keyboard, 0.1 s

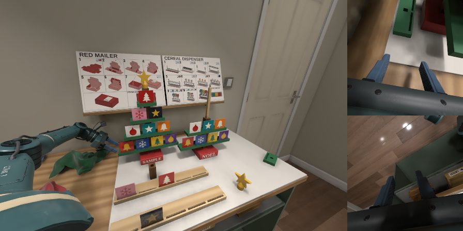R 427 326 10, -1 98 18, -100 -1 1, 42. L -343 414 581, 70 67 22, 31 -1 -95, 60. Base. Head 31 20. Camera 466, 0 34 94, 100 0 0

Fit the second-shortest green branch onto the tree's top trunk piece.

L> d19 w9 q1
